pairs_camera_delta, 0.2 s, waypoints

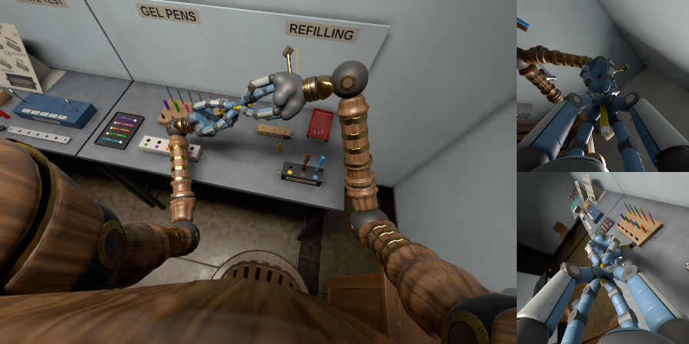R -33 -199 627, -87 5 50, 43 57 70, 6, tips 0 -13 178, 12 0 178, -1 13 179, -13 0 179. L -85 -196 657, 82 -10 -56, 16 -91 39, 7, tips 0 13 179, 14 0 179, 0 -14 179, -13 0 179. Camera 772, 0 -48 -87

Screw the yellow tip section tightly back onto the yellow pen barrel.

R: position x=+1 y=+0 z=+0 rotation rx=+0.1 ry=+0.0 rz=+0.0 grip=-6 thumb thumb_x=+0 thumb_y=+3 thumb_z=-2 index index_x=-7 index_y=+0 index_z=-4 middle middle_x=+0 middle_y=-6 middle_z=-3 ring ring_x=+7 ring_y=+1 ring_z=-4 | L: position x=+0 y=+0 z=+0 rotation rx=-0.1 ry=+0.0 rz=+0.0 grip=-7 thumb thumb_x=-1 thumb_y=-5 thumb_z=-3 index index_x=-8 index_y=+0 index_z=-4 middle middle_x=+1 middle_y=+9 middle_z=-5 ring ring_x=+10 ring_y=+1 ring_z=-6
